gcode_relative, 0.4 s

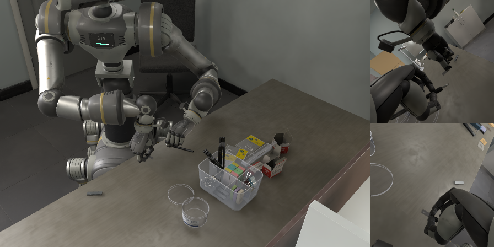R 463 180 829, -26 30 -92, 69 -60 -39, 0, tips 14 31 89, 16 45 91, 6 37 53, -9 36 47, -18 35 42. L 439 265 854, 30 -23 -93, -71 60 -37, 0, tips 14 -31 90, 16 -46 91, 5 -38 53, -9 -35 47, -18 -35 43. Camera 1443 305 1696, -81 0 -59, -1 100 2

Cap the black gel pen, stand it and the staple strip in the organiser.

T1 G91 G1 X-13.7 Y0.4 Z27.7 A13.2 B15.3 C5.0 S0.6
T2 G91 G1 X49.5 Y-8.5 Z13.2 A-12.0 B-12.6 C5.4 S0.0
